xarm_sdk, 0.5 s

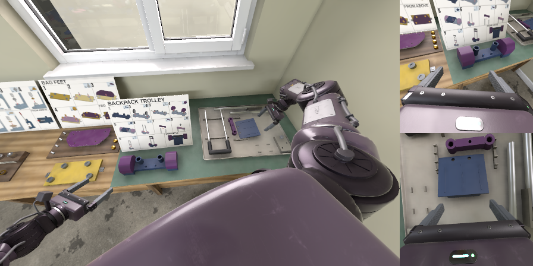R 392 -659 67, 16 34 -93, 91 -42 0, 110. L 449 253 142, 55 -61 -57, -74 -67 0, 110. Base. Head -30 54. Camera 117 -38 711, 51 -29 -81, -50 -87 0
right.set_servo_cartesian([392.5, -659.2, 67.2, 179.9, -22.3, 65.1])
right.set_gripper_position(850)
left.set_servo_cartesian([448.6, 253.0, 142.0, -179.7, -55.6, -48.3])
left.set_gripper_position(850)
base.move(0.0, 0.0, 0.0)
head.move(-30.1, 54.1)

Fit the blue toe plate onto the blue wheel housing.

right.set_servo_cartesian([390.3, -645.2, 51.0, 180.5, -22.4, 64.4])
left.set_servo_cartesian([448.6, 253.1, 142.0, -179.8, -55.6, -48.2])
head.move(-30.0, 54.1)
